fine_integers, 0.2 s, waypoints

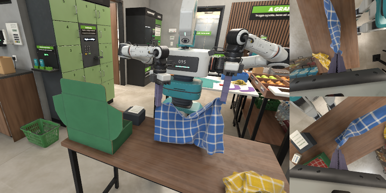R 476 -37 228, 1 0 -100, 64 77 1, 2. L 441 261 300, 0 0 -100, -100 1 0, 2. Base. Camera 1186 205 558, -85 -38 -36, -42 91 2
47592,-3691,22753,10706,29479,106,243,44062,26060,30046,22094,-22300,8,211,0,0,0

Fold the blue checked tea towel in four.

46357,-4985,24742,12735,28642,29,57,43264,26553,30712,22168,-22215,-2,175,-17,1,2
